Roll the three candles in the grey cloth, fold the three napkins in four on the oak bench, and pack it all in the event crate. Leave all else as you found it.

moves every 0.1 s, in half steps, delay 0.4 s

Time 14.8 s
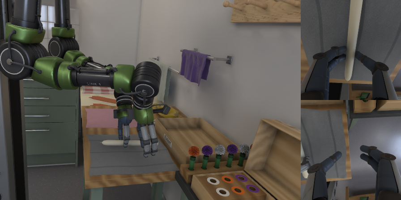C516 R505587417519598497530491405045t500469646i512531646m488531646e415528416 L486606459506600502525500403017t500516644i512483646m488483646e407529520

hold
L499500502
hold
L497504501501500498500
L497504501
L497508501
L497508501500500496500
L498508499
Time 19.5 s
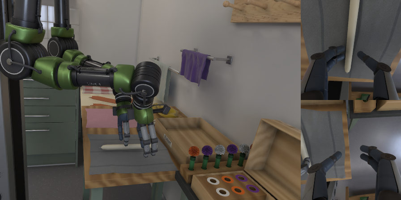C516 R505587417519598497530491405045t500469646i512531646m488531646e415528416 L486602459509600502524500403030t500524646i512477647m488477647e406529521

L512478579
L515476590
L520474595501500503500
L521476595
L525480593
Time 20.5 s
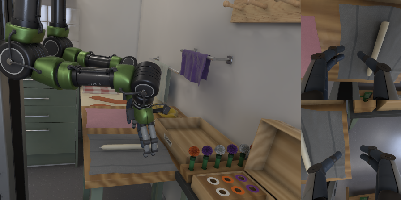C516 R505587417519598497530491405045t500469646i512531646m488531646e415528416 L492594488507600501524499403030t500524646i512477647m488477647e400529523

L542498595
L544500596502498501500
L549500594
L554500590503498499500
L558500581501498498500
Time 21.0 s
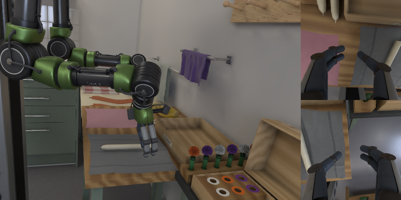C516 R505587417519598497530491405045t500469646i512531646m488531646e415528416 L500594508507600501525499403030t500524646i512477647m488477647e405529521

L561500573
L568502564500498500500
L574506553
L583514544
L587522540
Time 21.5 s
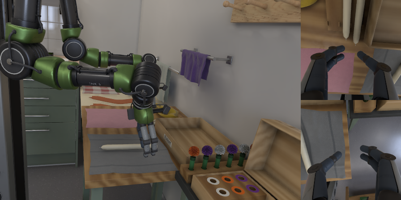C516 R505587418519598497530491405045t500469646i512531646m488531646e415528416 L512594528507600501526499404030t500524646i512477647m488477647e418528524

L580528534
L565530523
L543530514
L525528504
L511518501
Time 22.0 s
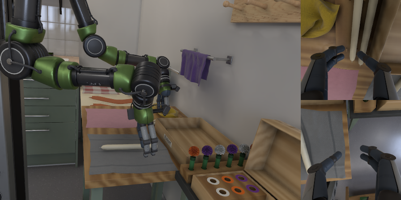C516 R505587418519598497530491405045t500469646i512531646m488531646e415528416 L529597539507600501527499404030t500524646i512477647m488477647e438523531

L503508499
hold
hold
hold
L498500499
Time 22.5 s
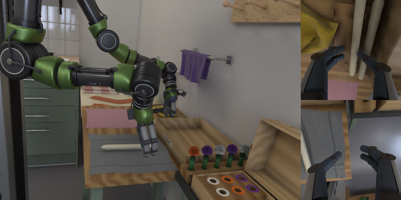C516 R505587418519598497530491405045t500469646i512531646m488531646e415527416 L537603541507600501527499404030t500524646i512477647m488477647e452516535

L500504500
L500506500
L500508500
L498510499
L496512498502500501500
L497512501
L497512501
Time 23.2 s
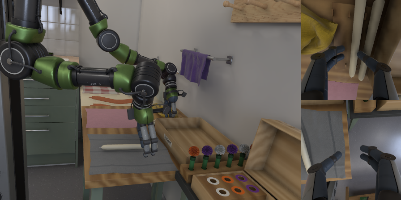C516 R505587418519598497530491405045t500469646i512531646m488531646e415527416 L538604541507600501527499404030t500524646i512477647m488477647e452515535

L500510500
L498506499
L498504499
hold
hold
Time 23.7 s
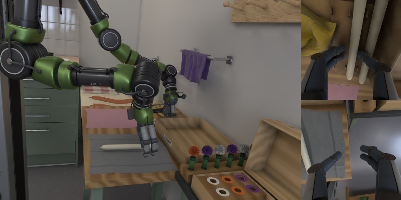C516 R505587418519598497530491405045t500469646i512531646m488531646e415528416 L538607541506600502527500404030t500524646i512477647m488477647e454514535

hold
L497502496t500499500i500501500
L498502495t500496499i500504499m500503500
L498502495t500492498i500507498m500506499
L498502495t500493498
L497502494t500492497i500507498m500508498
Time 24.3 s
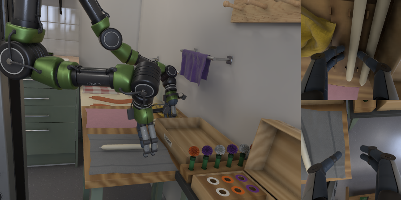C516 R505587418519598497530491405045t500469646i512531646m488531646e415527416 L538608541506600502527500404030t500524646i512477647m488477646e455514535

L498500495t500493498i500506499m500507499
L497500496m500505499
Lt500494498i500507498m500505499
Lt500493498m500506499
hold
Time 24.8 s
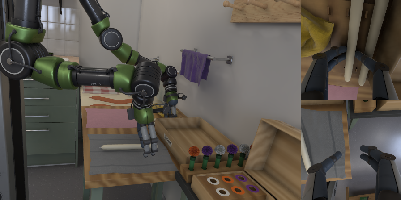C516 R505587418519598497530491405045t500469646i512531646m488531646e415528416 L538608540506600502527500404018t500518644i512482645m488481645e455514535

hold
L496486498i500507498
L494472499
L492452498499498497500
L486440497
L464432490
L442430480
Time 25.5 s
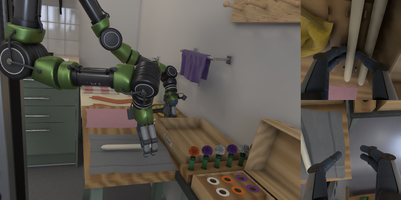C516 R505587418519598497530491405045t500469646i512531646m488531646e415528416 L538608540506600502527500404017t500517644i512483646m488483646e455514535

L422442472
L415458464
L417478456500502500500
L424490448
L429496437500502500500
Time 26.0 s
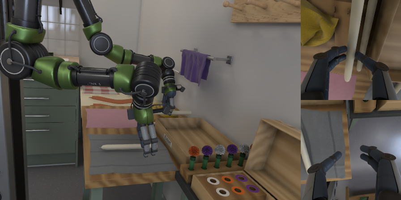C516 R505587418519598497530491405045t500469646i512531646m488531646e415527416 L533596538508600502528499404017t500517644i512483646m488483646e443521531

L435498427500502500500
L438500417500504500500
L440500409501504498500
L444500406
L445500404499502497500
